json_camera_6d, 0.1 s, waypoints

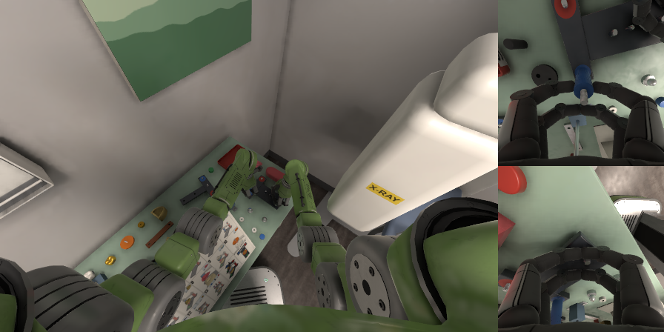R 142 173 929, -21 63 74, 18 77 -61, 0, tips 18 -5 127, 18 6 128, -18 6 129, -18 -5 130. L -14 119 899, 0 56 83, 58 67 -45, 20, tips 18 21 131, 18 -15 130, -18 -7 127, -18 7 127. Base. Head -7 56. Camera 1683, 0 -56 -83
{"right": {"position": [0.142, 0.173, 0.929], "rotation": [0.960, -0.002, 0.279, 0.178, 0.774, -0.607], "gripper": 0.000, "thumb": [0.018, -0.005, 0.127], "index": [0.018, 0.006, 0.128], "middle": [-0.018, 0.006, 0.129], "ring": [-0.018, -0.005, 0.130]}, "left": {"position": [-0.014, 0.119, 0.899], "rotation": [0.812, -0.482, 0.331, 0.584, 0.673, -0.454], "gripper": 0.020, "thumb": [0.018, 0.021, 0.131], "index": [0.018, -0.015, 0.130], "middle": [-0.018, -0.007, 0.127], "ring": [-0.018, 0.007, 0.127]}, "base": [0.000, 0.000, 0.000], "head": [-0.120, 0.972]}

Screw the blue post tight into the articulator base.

{"right": {"position": [0.141, 0.182, 0.933], "rotation": [0.960, 0.013, 0.281, 0.170, 0.767, -0.618], "gripper": 0.000, "thumb": [0.018, 0.001, 0.125], "index": [0.018, -0.006, 0.123], "middle": [-0.018, -0.006, 0.122], "ring": [-0.018, 0.006, 0.123]}, "left": {"position": [-0.016, 0.115, 0.902], "rotation": [0.944, -0.272, 0.188, 0.331, 0.782, -0.529], "gripper": 0.005, "thumb": [0.019, 0.013, 0.126], "index": [0.018, -0.006, 0.127], "middle": [-0.018, -0.005, 0.126], "ring": [-0.018, 0.005, 0.126]}, "base": [0.000, 0.000, 0.000], "head": [-0.112, 0.971]}
